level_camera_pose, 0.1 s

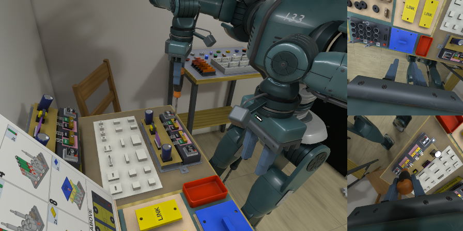R 35 310 672, -1 100 0, -25 0 -97, 32. L 178 318 328, 0 100 0, -35 0 94, 34. Base. Camera 534, 4 56 83, 100 -6 0
R509578418499600500475500403032 L545580332500600500465500594034 B500500500

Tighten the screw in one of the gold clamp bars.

R508577418499600501498501400020
